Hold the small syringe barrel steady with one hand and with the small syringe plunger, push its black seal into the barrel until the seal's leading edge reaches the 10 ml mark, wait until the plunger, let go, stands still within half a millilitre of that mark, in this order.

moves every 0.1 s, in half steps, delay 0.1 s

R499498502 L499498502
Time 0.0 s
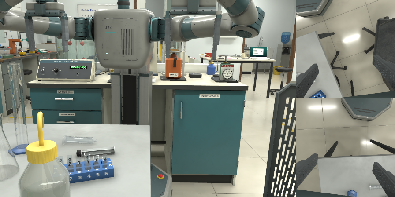C513 R404514496500600500598500481128e332480526 L532515447500600500598500481128e591483496

B503499506
B512495521
B523492540
B531489554
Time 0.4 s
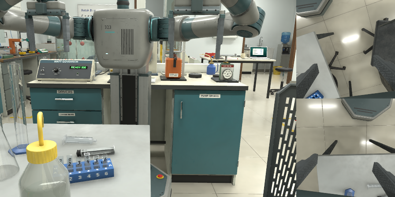C513 R407513492500600500599500484128e333480522 L536514447500600500599500484128e592483497

B534488558
B531489553
B523492540
B511496521
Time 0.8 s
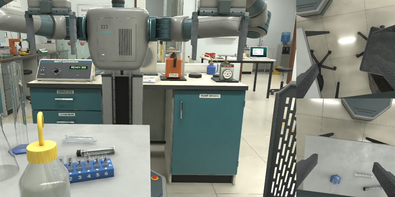C513 R419514469500600501600500499128e342480490 L553515445500600501600500500128e601483505

hold
hold
hold
hold
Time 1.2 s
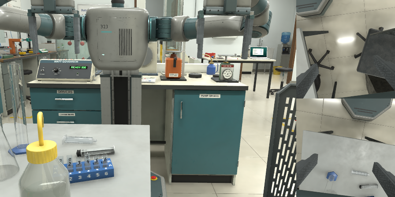C513 R421513469500600500600500502128e345479483 L556514448500600500600500502128e604483508

hold
hold
hold
hold
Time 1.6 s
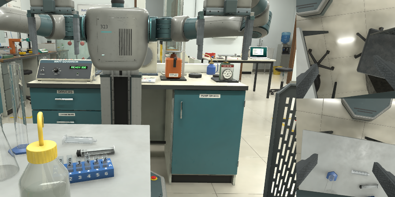C513 R421514468500600500600500502128e345480483 L556515447500600500600500502128e604483508

L481506502502494501500e490496488
L462516497504484500493e481482480
L432530493509472500500e470468470
R497500501 L408540493513464502488e462456464
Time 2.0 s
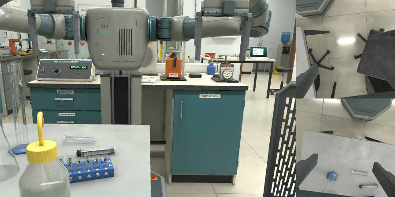C513 R421514468500600500600500502128e345480483 L553516447500600502600500506121e603483507

L393546492514456503500e452448456
L385550493516454503496e443464448
L382552491515452505500e439486443
L380554490514452507495e434508439
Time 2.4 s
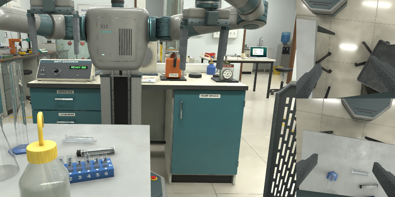C513 R421514468500600500600500502128e345480483 L538523445498600509596500527112e597476501

L380554490514452507500e435520441
L380554490513452509495e434524443
L378552489513452509500
L378552489513452511496
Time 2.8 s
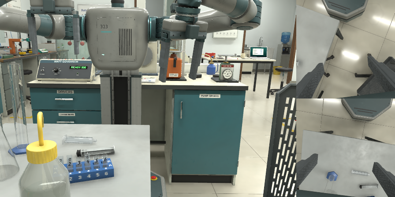C513 R421514468500600500600500502128e345480483 L518533443490598516585500553102e585478491

L378552489513452511500
L379552487512452512495
L377552486511452514500
L377552486511450514495
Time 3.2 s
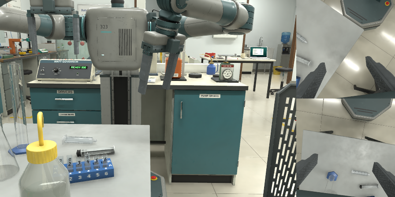C513 R421514468500600500600500502128e345480483 L502540441482597519571499571093e578482486

L377552486508450515500
L378552485508450515495
L378552485506452514500
L379552483505452516496e449544477
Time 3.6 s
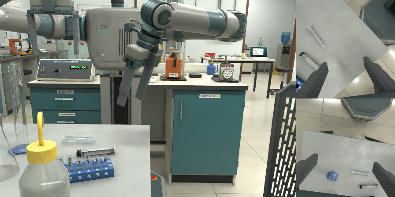C513 R421514468500600500600500502128e345480483 L483548438470594518550500586083e570488481

L379552483505452516500e450542480
L379552483505452518495e448542479
L380552481503452517500
L383550480503452517500
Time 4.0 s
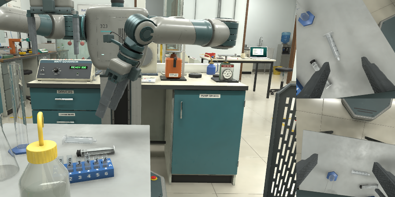C513 R421514468500600500600500502128e345480483 L463558435458590511524499597074e561496476

L397540483501460516500
L421530488500468513500
L450520493498480508500
L475508497498488504497
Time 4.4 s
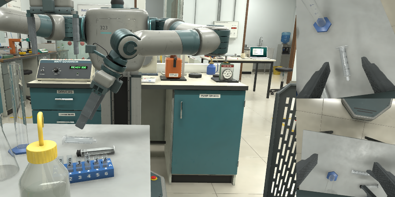C513 R420514468500600500600500502128e345480483 L450563433451587504507499600074e555500475

L491502500499494502497
L497498501499498502500
hold
hold
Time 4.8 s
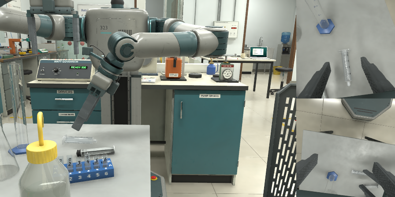C513 R421514468500600500600500502128e345480483 L447564432450587502503500600071e554501475

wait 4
L503498504
hold
hold
hold
L503518504500500500490
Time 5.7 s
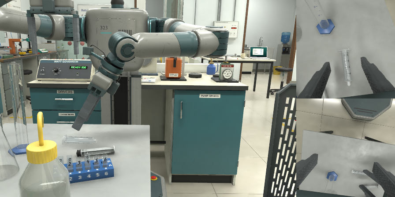C513 R421514468500600500600500502128e345480483 L448564432450587502503500600071e555501475

L504540502500500500479
L504562502
L504568502500500500496
L502558501
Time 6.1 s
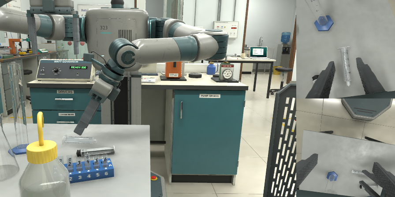C513 R420514468500600500600500502128e345480483 L448570432450587502503500600046e555504475

L501546503
L502530501
hold
L502508501
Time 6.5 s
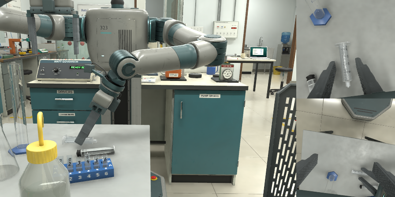C513 R420514468500600500600500502128e345480483 L448577432450587502504500600046e554509476

hold
L501500503
L501500503500500500460
L501498503500500500460
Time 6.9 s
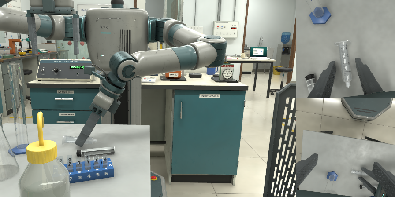C513 R421514468500600500600500502128e345480483 L448578432450587502503500600046e554510476

L501498503500500500463
hold
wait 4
R508502497500504500500e504500497 L502484501498498499500
R514506489500510500495e509492495 L503470504498494499500
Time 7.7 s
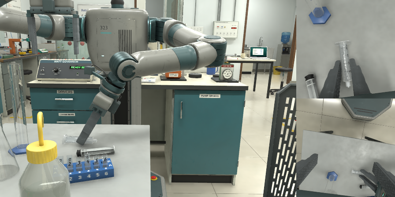C513 R421514468500600500600500501128e345480483 L448578432450587502503500600020e554509476

R524514478500518500500e511476496 L516454512498482499500
R533520469500524500495e516468495 L531450527500470500500
R544528455497534501500e527456491 L549458542500458500500
R554534444497542501494e538454485 L559468551502452501500
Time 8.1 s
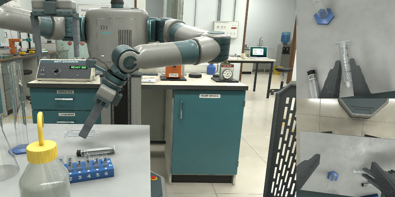C513 R424516465500600501600500493118e346477483 L450572434451587496494501600020e557506476

R560538436497548501500e551464478 L567480560502450501500
R562540433498552499494 L570484561502450501500
R563542431498552499500 L570488561500450500500
R564542429496552500495 L569490563500450500500
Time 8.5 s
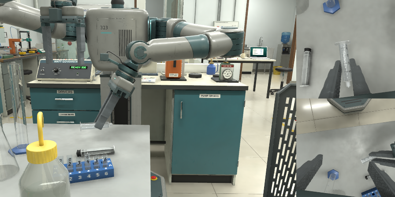C513 R434523454499600500594501465106e355471479 L462569443454587482465500594020e573501483

R563544431496552500500 L571490564500450500500
R565544432496552500494 L570490561502450501500
R565544432497552501500 L561490552503448499500
R565544432497552501495 L549492540501448498500e522506515
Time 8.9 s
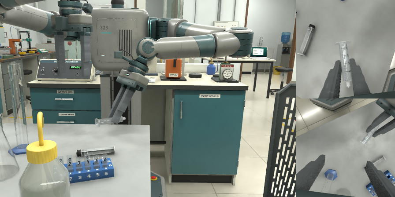C513 R442529444499600500583501444095e363473475 L471567451459587472445500583020e580502487

R563544431497552501500 L531494524501448498500e498508499
R563544431496552500494 L520496510500448500500e485508490
R562544433496552500500 L510498503500448500500e473514482
R562544433497552501495 L507498499500450500500
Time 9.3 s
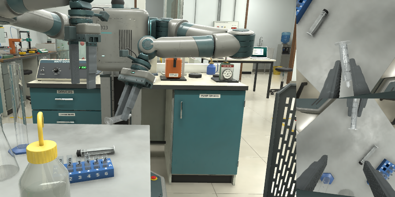C513 R452536433498600500565501424084e375476471 L476567455468587463424500565020e582503489

R564544433498552499500 L505498498501450498500
R565544432498552499494 L504498500501450498500
R562552433497552501500 L504498500499448497500
R559564435497550501500 L504498500498448499500
